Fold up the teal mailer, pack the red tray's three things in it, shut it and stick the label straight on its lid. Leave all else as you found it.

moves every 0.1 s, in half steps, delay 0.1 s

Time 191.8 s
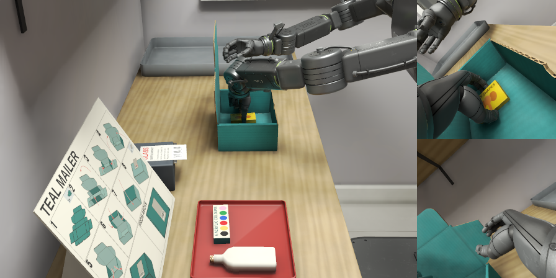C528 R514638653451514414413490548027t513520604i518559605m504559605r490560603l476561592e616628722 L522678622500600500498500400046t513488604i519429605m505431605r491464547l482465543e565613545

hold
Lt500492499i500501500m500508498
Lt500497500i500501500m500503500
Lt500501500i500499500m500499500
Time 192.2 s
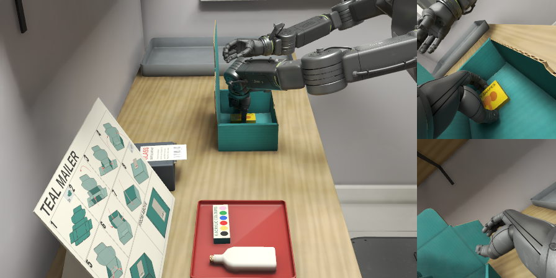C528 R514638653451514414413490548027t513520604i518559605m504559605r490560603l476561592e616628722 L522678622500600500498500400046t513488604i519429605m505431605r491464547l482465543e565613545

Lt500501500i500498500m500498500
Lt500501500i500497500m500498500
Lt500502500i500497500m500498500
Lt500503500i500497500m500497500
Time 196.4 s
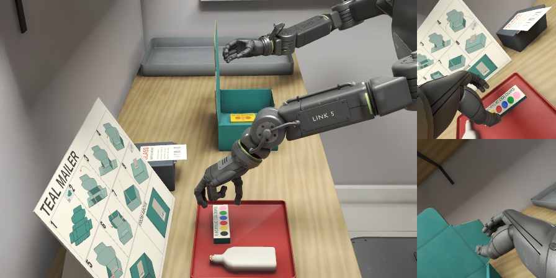C528 R515638652451514414413490548027t513520604i518559605m504559605r490560603l476561592e616628722 L504664491500600500600500503056t513495604i519426605m505427605r491466555l482467550e599596487

L501534503i501501500e487506508
L503566503500498500500e476520515
L503580503i500501500e477526518
L504568501e478524516
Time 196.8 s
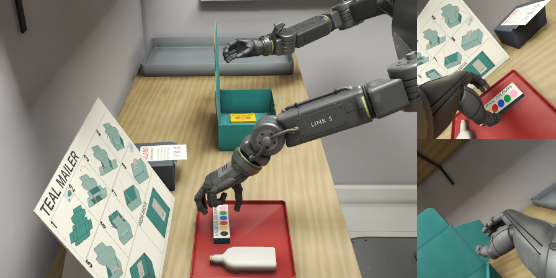C528 R515638652451514414413490548027t513520604i518559605m504559605r490560603l476561592e616628722 L504668491500600500600500503055t513495604i520427605m505427605r491466555l482467550e597597487

L502542501e485516512
Le491508508
L502506501
hold
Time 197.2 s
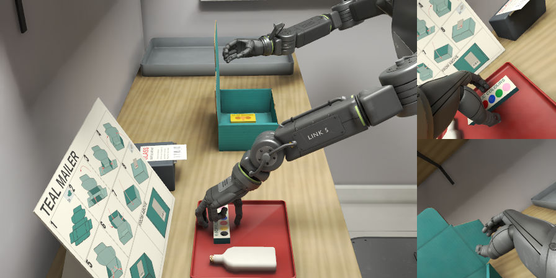C528 R514638652451514414413490548027t513520604i518559605m504559605r490560603l476561592e616628722 L504677491500600500600500503055t513495604i520427605m505427605r491466555l482467550e595600489

hold
Lt500497500i500502500m500503500
Lt500494500i500505500m500505500
Lm500505500
Lt500495500i500505500m500505500
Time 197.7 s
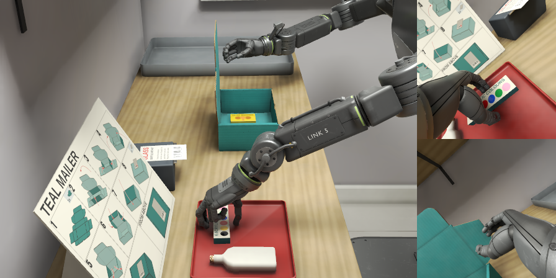C528 R514638652451514414413490548027t513520604i518559605m504559605r490560603l476561592e616628722 L504678491500600500600500504048t513491604i520430605m505430605r491466555l482467550e595600489

Lt500496500i500505500m500505500
Lt500496500i500505500m500505500
Lt500496500i500505500m500505500
Lt500496500i500505500m500505500
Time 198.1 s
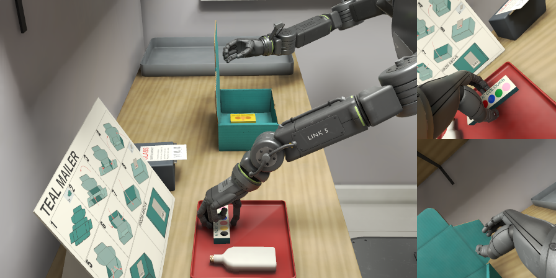C528 R514638652451514414413490548027t513520604i518559605m504559605r490560603l476561592e616628722 L504678491500600500600500503038t513486604i520436605m505436605r491466555l482467550e595600489

Lt500496500i500505500m500505500
Lt500496500i500505500m500505500
Lt500499500i500501500m500501500
Lt500494499i500502499m500502499r500500499
Lt501489498i500504499m500504498r500500497l500500498
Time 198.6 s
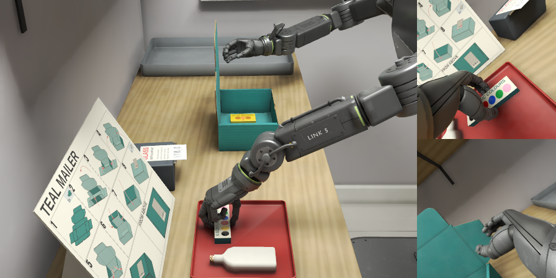C528 R514638652451514414413490548027t513520604i518559605m504559605r490560603l476561592e616628722 L504678491500600500600500503031t513484605i520441606m505440606r491466555l482467550e595600489

Lt501487498i499506499m500505498
hold
Li499507498m500507498r500500498l501500498
Lr500500498
Lt501488497r500500498l501500498
hold
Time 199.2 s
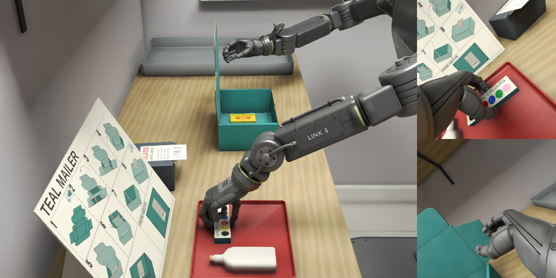C528 R514638652451514414413490548027t513520604i518559605m504559605r490560603l476561592e616628722 L504678491500600500600500503030t513483605i520441605m506441605r492467551l483467547e595600489

Lt501487497i500506499r500500498l500500498
hold
L502490501
L502478501r500499498l500499499
L506450502500502500500
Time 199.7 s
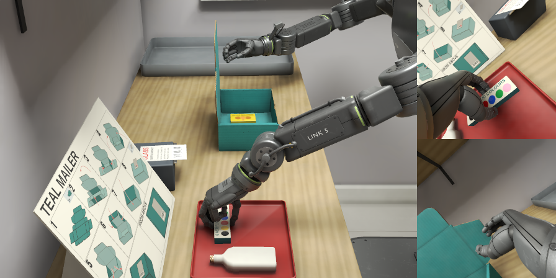C528 R514638652451514414413490548027t513520604i518559605m504559605r490560603l476561592e616628722 L504678491500600500600500503030t513483604i520441605m506441605r492467549l482467545e595600489

L513412504500508500500
L530390512500518500500
L549388525500530500500
L559408549500540500500i499506499r500499499l500499499
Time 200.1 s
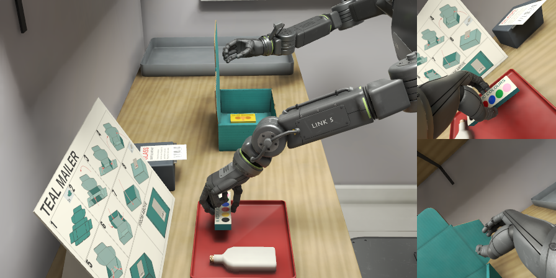C528 R514638652451514414413490548027t513520604i518559605m504559605r490560603l476561592e616628722 L506667492500600500600500500030t513483604i520441605m506441605r492466548l482466544e599596486

L556434578500548500500
L547458604500550500500
L538476625501552498500e502486501
L535486634501552498500
